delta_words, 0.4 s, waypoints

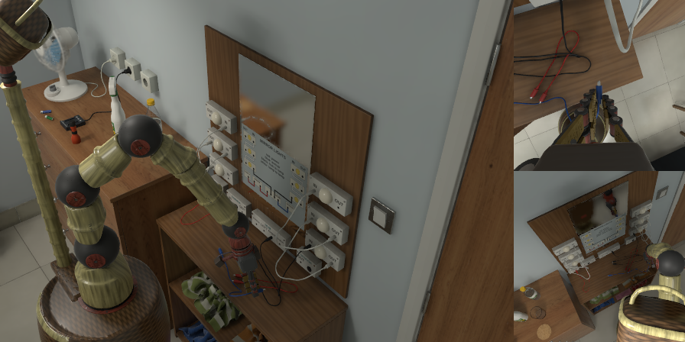R -15 1383 1188, 19 98 -5, 35 -11 -93, 10. Base. Camera 1513, 0 60 80, 100 0 0

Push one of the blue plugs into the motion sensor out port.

R right 24 up 3 away 116 tipnear 3 ccw 17 tipright 1 close 10 B500500500
